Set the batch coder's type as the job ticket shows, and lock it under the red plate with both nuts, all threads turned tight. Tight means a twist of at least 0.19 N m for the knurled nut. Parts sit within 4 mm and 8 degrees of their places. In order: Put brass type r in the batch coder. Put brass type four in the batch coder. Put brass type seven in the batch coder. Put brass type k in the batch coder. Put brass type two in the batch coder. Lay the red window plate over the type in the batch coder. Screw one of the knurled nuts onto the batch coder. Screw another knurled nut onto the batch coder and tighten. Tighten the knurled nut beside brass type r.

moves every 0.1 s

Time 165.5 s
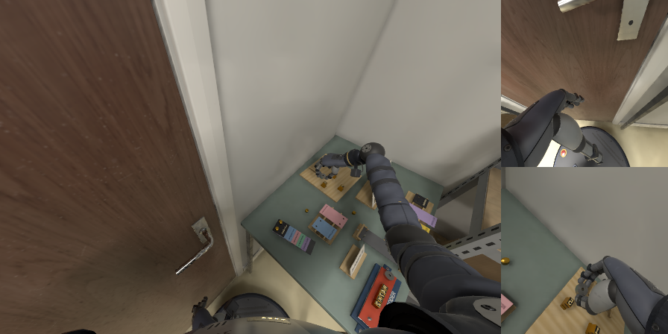C548 R583654371498600502418497557019t515529624i524563626m506563625r491540558l479539553e597610281 L477675257529591531592482466096t515512623i521394624m504394625r487393622l472396602e426616182

R502493438500495501500m500493497r499501498
R501493438499495500500t501514496r499501499
R501494439499495500500r499501499l500501499
R502494439499495501500
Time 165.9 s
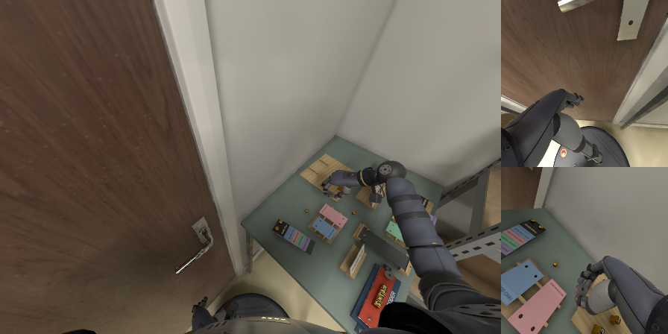C548 R583651344498600502414497551018t515529624i524562626m506563625r490541557l479540552e606615256 L477675257529591531593482466096t515512623i521394624m504394625r487393622l472396602e426616182

R502493439499495501500e512499445
R502493439499495501500r500502499l500501499e508497445
R502494439500495500500e505495444
R503495439500495500500e501492444
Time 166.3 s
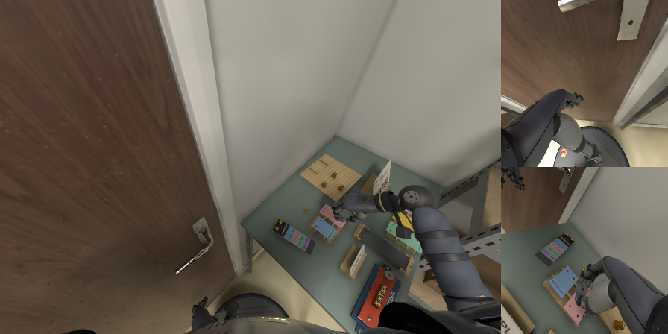C548 R584648317497600502410497544018t515529624i524562626m506563625r490543556l478541551e610614231 L477675257529591531593482466096t515512623i521394624m504394625r487393622l472396602e426616182

R502496439499495501500e496490444
R502498439499495500500e491488444
R503500439499495500500e486486443
R503501438499495500500e481483443
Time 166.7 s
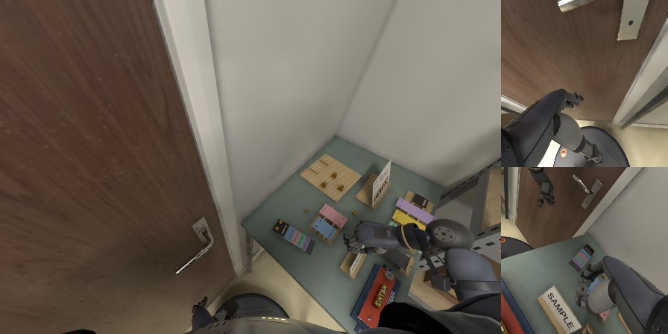C548 R585647290497600502407497537018t515529624i524562626m506563625r490543556l478542550e607609206 L477675257529591531593482466096t515512623i521394624m504394625r487393622l472396602e426616182

R502501438500495500500e477480444
R502504440500496500500e473479448
R502511445499496500500e463489458
R502517452499496500500e461494469
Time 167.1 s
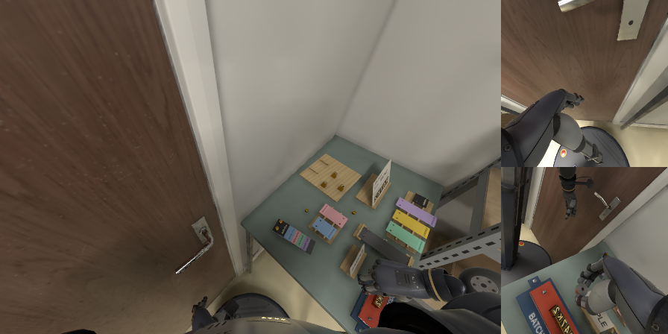C548 R585649264497600502405497531018t515529624i524562626m506563625r490543556l478542550e593601184 L477675258529591531593482466096t515512623i521394624m504394625r487393622l472396602e426616182

R502521463499497500500e465499480
R501522474499498500500e471505491
R500519487e482507498
R500514496500499500500e494504501
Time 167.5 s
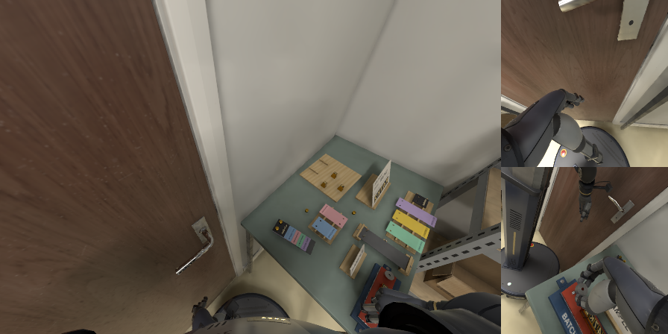C548 R586658252497600501404496528018t515529624i524562626m506563625r490543556l478542550e581602177 L477675257529591531593482466096t515512623i521394624m504394625r487393622l472396602e426616182

R501507499e499502502
hold
hold
hold
hold
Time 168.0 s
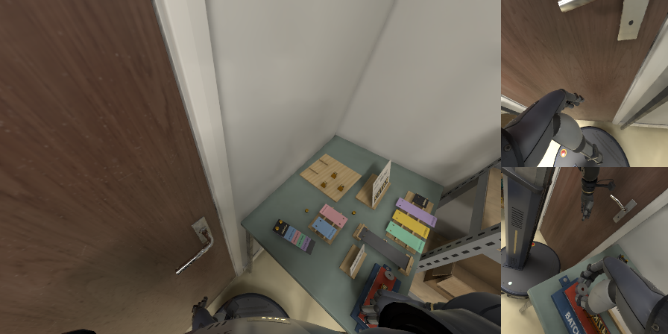C548 R586660251497600501404497527018t515529624i524562626m506563625r490543556l478542550e580603178 L477675257529591531593482466096t515512623i521394624m504394625r487393622l472396602e426616182

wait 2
R500500499
R500501498
R500502499
R500503500
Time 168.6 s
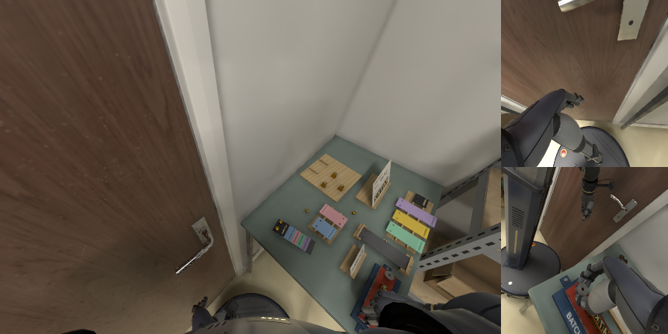C548 R586660251497600501404497527018t515529624i524562626m506563625r490543556l478542550e580603178 L477675257529591531593482466096t515512623i521394624m504394625r487393622l472396602e426616182

R500503500
R500503500i498492497
R500503500
R500503500499501500500
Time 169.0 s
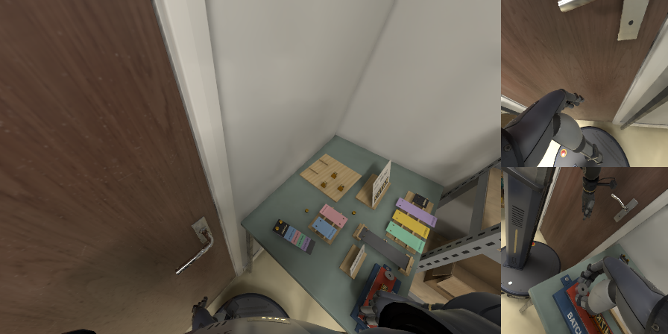C548 R586662251497600501404497527018t515529624i524562625m506563625r490543556l478542550e580603178 L477675257529591531593482466096t515512623i521394624m504394625r487393622l472396602e426616182

R500502499499506500500t501512497i498493498m500495498
R500501499500512500500m500494498
R500500499500515500500t502514496i499492497
R500500499500516500500t503512497i499493498
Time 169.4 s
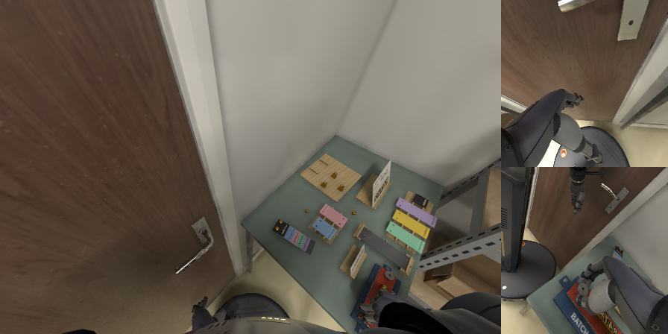C548 R586662251497600501409496541019t514529624i523563625m506564625r490543556l478542550e575603176 L477675257529591531593482466096t515512623i521394624m504394625r487393622l472396602e426616182

R500500499500516500500i499492498
R500500499500514500500t504514496m500492497
R500500499500508500500
Ri498492497
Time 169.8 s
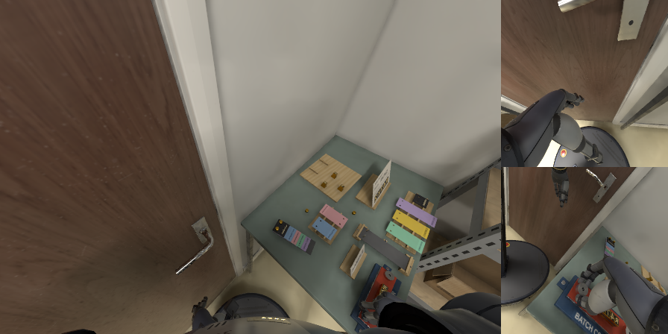C548 R586662251497600502419496558019t514529624i524562626m506564625r490543556l478542550e568603174 L477675257529591531593482466096t515512623i521394624m504394625r487393622l472396602e426616182

hold
hold
R499500499t501507499i500495499m500496499
R499500497t499500500i501500500m500499500
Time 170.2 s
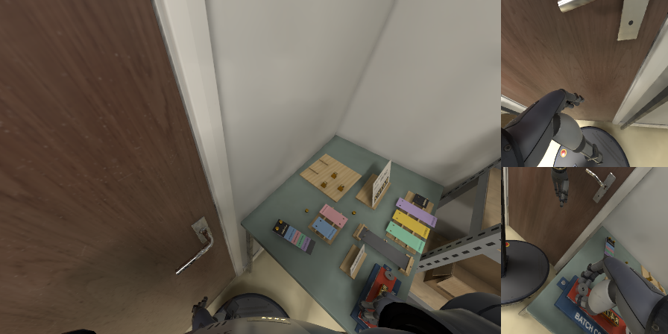C548 R586662251497600502419496558019t514529624i524563625m506564625r490543556l478542550e567603174 L477675257529591531593482466096t515512623i521394624m504394625r487393622l472396602e426616182

R498500488t500499500i500501500m500502500
R499500482t501497500i500503500m500503500
R510500499t501496500i500504500m500501499
R519500523i500504500e523516517
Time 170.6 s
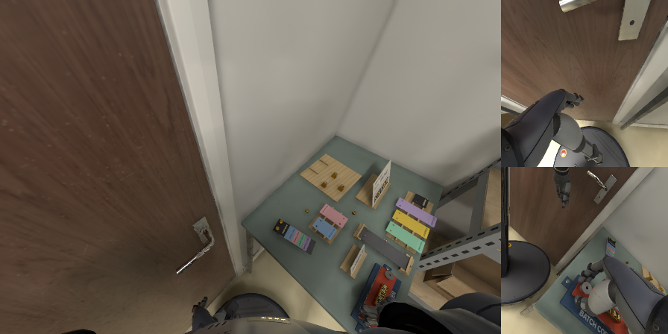C548 R588662250497600502419496558029t514526624i524568626m506573627r490543556l478542550e568601174 L477675258529590531592482466096t515512623i521394624m504394625r487393622l472396602e427616183

R509501528
R493501518m500497499
R479500495
R476499475r500499502l500499503
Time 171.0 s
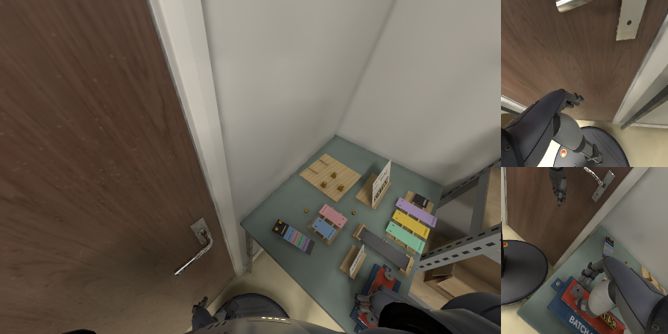C548 R583663252497600502419497558032t509521624i524568625m506568625r490543556l478542550e567605175 L476675257528591531593482466096t515512623i521394624m504394625r487393622l472396602e425616181

R490499471t503501500i500501500r500498506
R508499481t506506500r500498506
R523500506500500500500t502502500m500501500l501498503
R526501529r500500503l501498503
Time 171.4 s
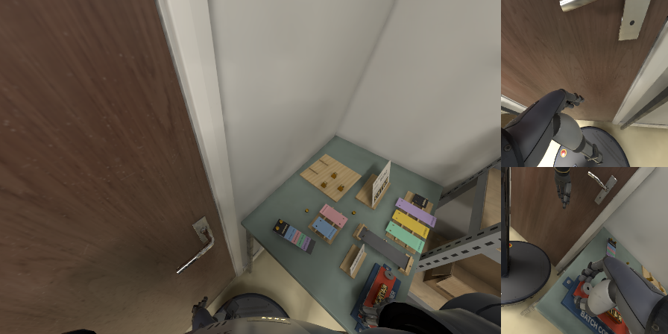C548 R588662250497600502419496558031t515525624i524569625m507574626r490541562l478540554e567601173 L477675258529590531592482466096t515512623i521394624m504394625r487393622l472396602e426616183

R511501530m499496499r500500502l501498503
R490500517i499495499m500496499r500500502l500500502e498510508
R477499493m500499500r500500502
R476499474i500499500l500500502
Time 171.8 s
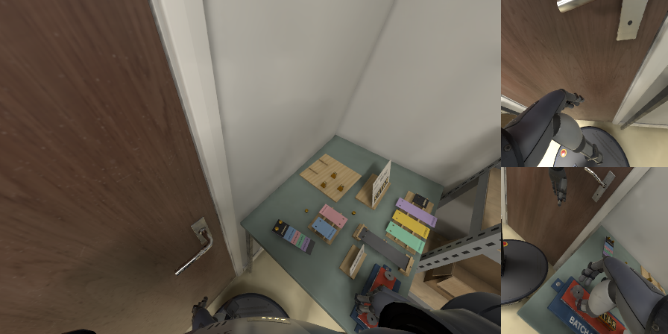C548 R583662252498600502419497558033t510520625i524568625m506568625r490541564l478539557e568604175 L477675257529591531593482466096t515512623i521394624m504394625r487393622l472396602e426616182

R491500471
R509500482t505506499r500499501l501500502
R523501507t501502500
R525500528r500499501
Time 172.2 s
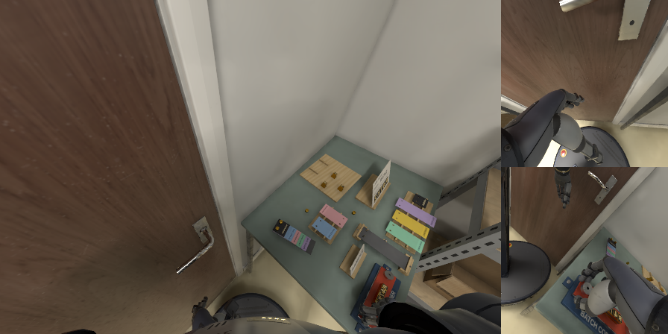C548 R586662248497600502419496558030t516525624i524568625m507573626r490540565l479539559e568601173 L477675258529590531592482466096t515512623i521394624m504394625r487393622l472396602e427616183

R511500530
R491500517m500497499
R478500493e479497493
R476499474
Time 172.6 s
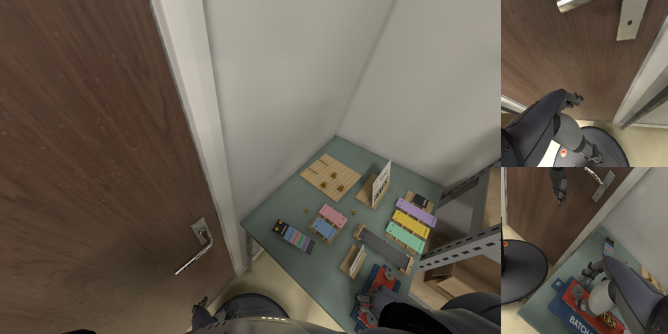C548 R584662252498600502419497558033t510521625i524568625m506568625r490540566l479539559e568604175 L476675257529591531593482466096t515512623i521394624m504394625r487393622l472396602e425616182

R490499472
R508500482t505506499
R523501507t501502499
R526501528
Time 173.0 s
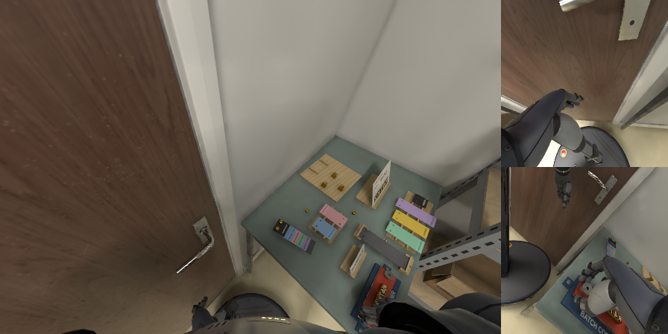C548 R587662248497600502419496558029t516526624i524568625m507572626r490540566l479539559e568601173 L477675258529590531592482466096t515512623i521394624m504394625r487393622l472396602e427616183

R511500530t499499500
R491500517
R477500493
R476499474
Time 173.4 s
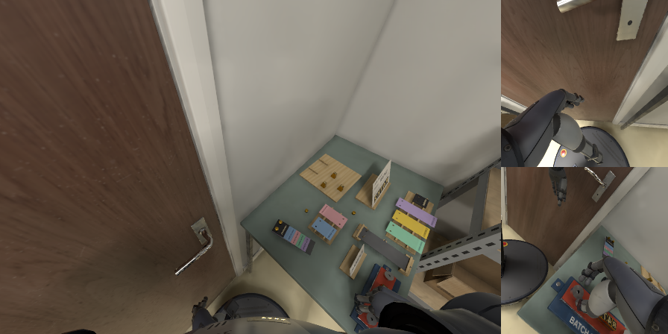C548 R583663252498600502419497558033t509520624i524568625m506568625r490540566l479539559e569603175 L476675257529591531593482466096t515512623i521394624m504394625r487393622l472396602e426616182

R491499471t504502500e479485485
R509499482t506506500
R523501507t502502500
R525501528t500501500
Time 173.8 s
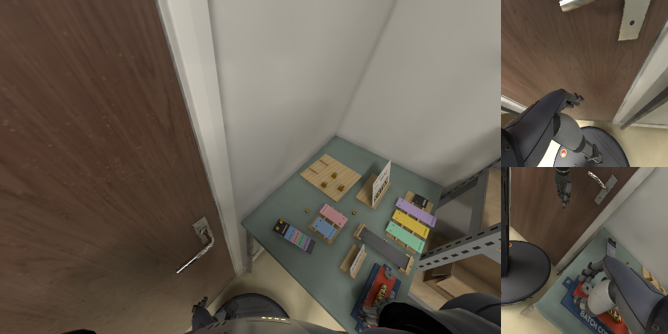C548 R588662250497600502419496558031t516525624i524569626m507573626r490540566l479539559e568600173 L477675258529590531592482466096t515512623i521394624m504394625r487393622l472396602e427616183

R510501530t499500500
R491500517
R478499493
R476499474
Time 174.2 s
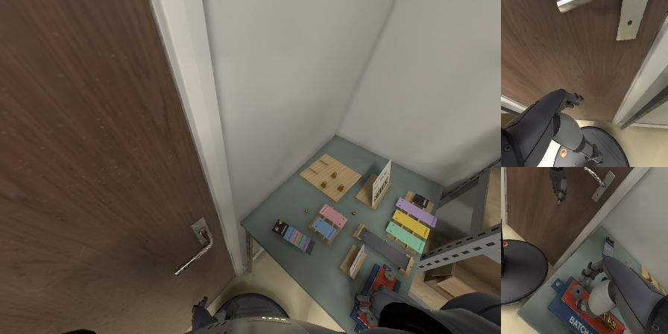C548 R583662252498600502419497558033t510521625i524568625m506568625r490540566l479539559e569603175 L476675257529591531593482466096t515512623i521394624m504394625r487393622l472396602e425616182

R491500471t504502500
R509500482t506506499
R523501507t502502500
R525501528e528519520
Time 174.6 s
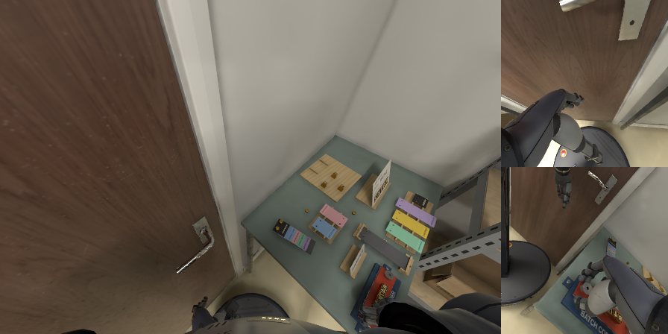C548 R587662248497600502419496558030t516526624i524568625m507572626r490540566l479539559e569600172 L477675258529590531592482466096t515512623i521394624m504394625r487393622l472396602e427616183

R511500530t499500500
R491500517
R477500493
R476499474
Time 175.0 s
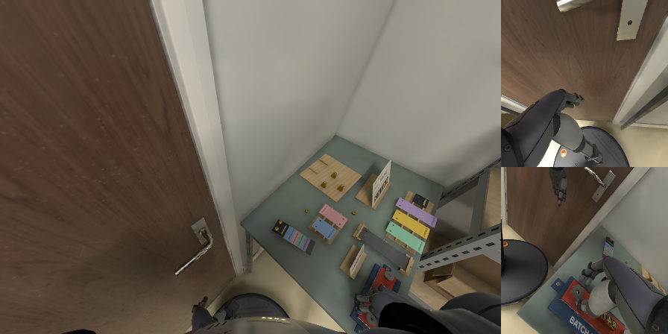C548 R583663252498600502419497558033t509521624i524568625m506568625r490540566l479539559e569603174 L476675257529591531593482466096t515512623i521394624m504394625r487393622l472396602e425616182

R491499471t504502500
R508500482t506506500
R522501507t501502500
R525501528
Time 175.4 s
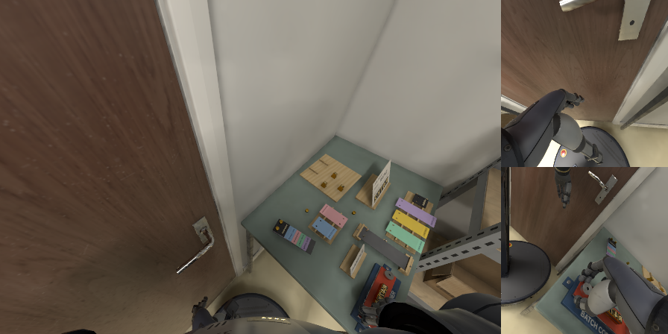C548 R588662250497600502418496558030t516526624i524569625m507573626r490540566l479539559e569599172 L477675258529590531592482466096t515512623i521394624m504394625r487393622l472396602e426616183

R511500530t499500500
R491500517
R478500493e480497493
R477499474e469487483
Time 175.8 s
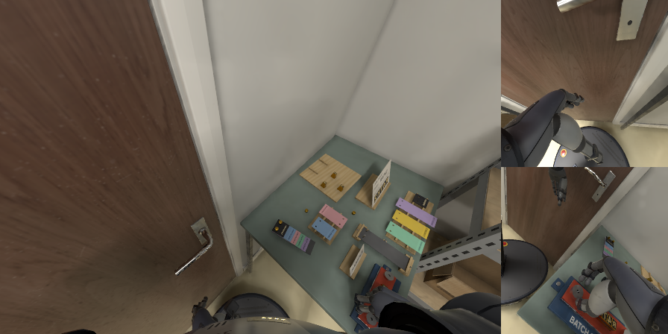C548 R584663254497600502419497558030t511524624i524569625m506569625r490540566l479539559e570603174 L476675257529591531593482466096t515512623i521394624m504394625r487393622l472396602e425616182

R490499471
R508500482t506506499
R523501507t502502500
R525501528
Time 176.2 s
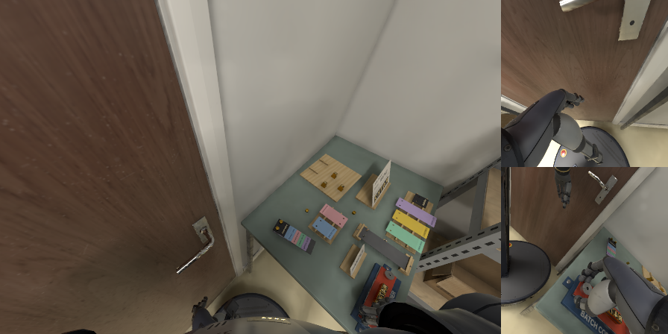C548 R588662250497600502418496558030t516526624i524569625m507573626r490540566l479539559e569599172 L477675258529590531592482466096t515512623i521394624m504394625r487393622l472396602e426616183

R511501530t499499500
R491500517
R477499493
R477499476
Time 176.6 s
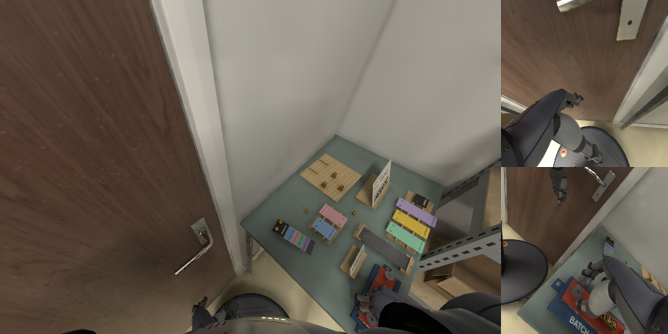C548 R584662252498600502419497558033t510520624i524568625m506568625r490540566l479539559e570602174 L476675257529591531593482466096t515512623i521394624m504394625r487393622l472396602e425616182

R493500483t504502500
R509500500t506507500
R513501506t502503500
Rt500501500
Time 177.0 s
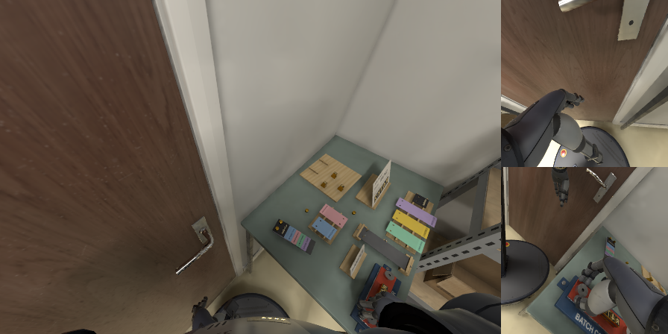C548 R585663251497600502419496558028t516526624i524568625m506568625r490540566l479539559e570600173 L477675257529591531593482466096t515512623i521394624m504394625r487393622l472396602e426616182

hold
hold
R499499499
hold
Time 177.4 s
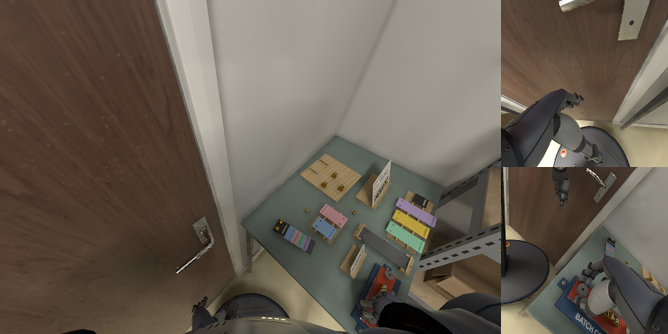C548 R586662251497600502419497558028t515526624i524568625m506568625r490540566l479539559e571601173 L477675257529591531592482466096t515512623i521394624m504394625r487393622l472396602e426616182

hold
hold
R498500488
R498499481
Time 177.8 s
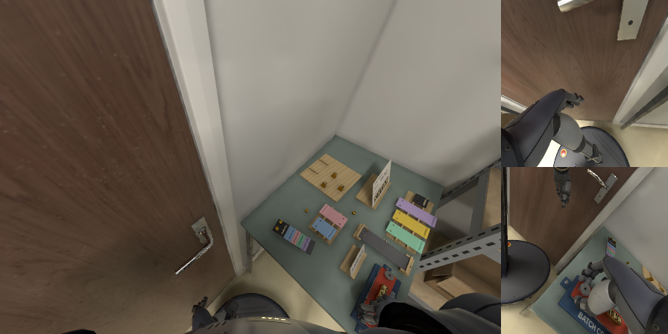C548 R585663249497600502419497558028t515526624i524568625m506569625r490540566l479539559e569599172 L477675257529591531593482466096t515512623i521394624m504394625r487393622l472396602e426616182

R509499500e504503503
R519500523
R509501528m499494499
R492501518
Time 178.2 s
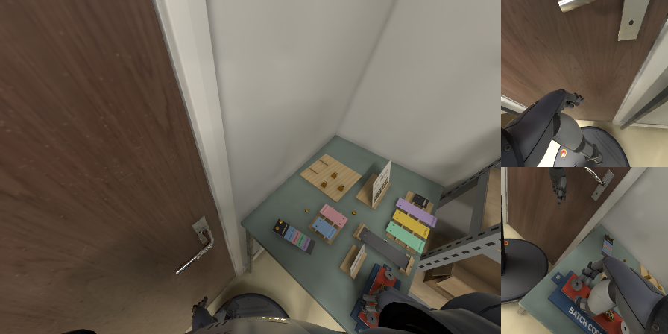C548 R588663255497600502419496558028t515526624i524569626m506568625r490540566l479539559e574603175 L476675257529591531593482466096t515512623i521394624m504394625r487393622l472396602e425616182

R479500495m500499500
R477499475
R490499471t503501500m500501500
R507499481t505505500
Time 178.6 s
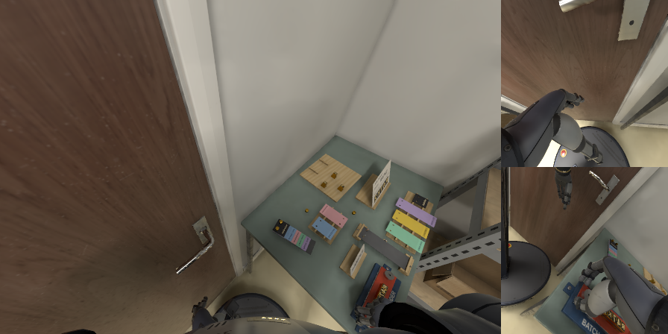C548 R584662247497600502419497558029t515524624i524568625m506568625r490540566l479539559e567598171 L477675258529590531592482466096t515512623i521394624m504394625r487393622l472396602e427616183

R522501507t501502500
R526501528
R511501530
R491501517m500497499
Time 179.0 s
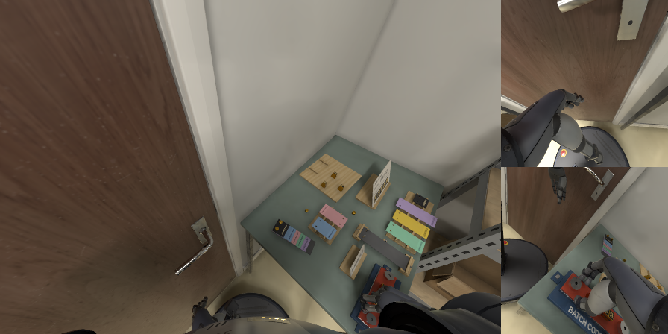C548 R588663255497600502419496558029t515526625i524569626m506569625r490540566l479539559e574602175 L476675257529591531593482466096t515512623i521394624m504394625r487393622l472396602e425616182

R477499493e480498493
R476499474
R491499472t504502500
R509499482t505506499
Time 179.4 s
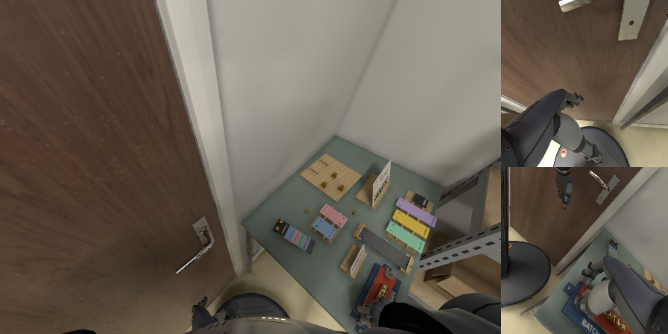C548 R583662248497600502419497558029t514524625i524568625m506568625r490540566l479539559e567598171 L477675258529591531592482466096t515512623i521394624m504394625r487393622l472396602e426616182

R522501507
R525501528t500500499
R511501530t500499500
R491500517
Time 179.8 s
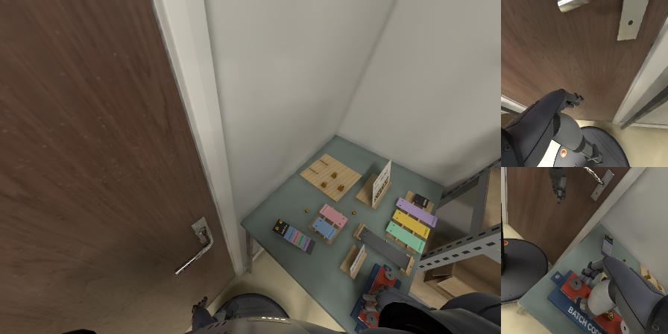C548 R589663254497600502419496558029t515525624i524570626m507569625r490540566l479539559e575602175 L477675257529591531593482466096t515512623i521394624m504394625r487393622l472396602e426616182

R477499493
R476499474
R491499471
R509499482t504507500e495491494
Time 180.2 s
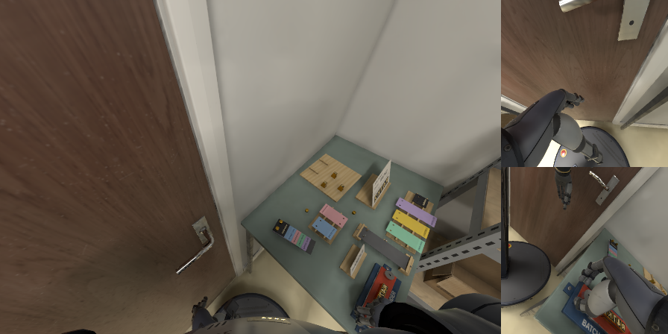C548 R583662247498600502419497558030t515524624i524568625m506568625r490540566l479539559e568597171 L477675258529590531592482466096t515512623i521394624m504394625r487393622l472396602e427616183

R523501507t501502500
R525501528
R511501530
R491501517
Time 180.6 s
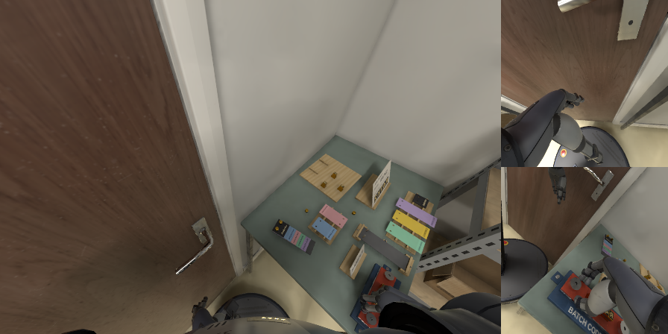C548 R588663255497600502419496558029t515525624i524569626m506569625r490540566l479539559e575602175 L476675257529591531593482466096t515512623i521394624m504394625r487393622l472396602e425616182

R478500493
R476499474
R490499471
R508499482t504506499
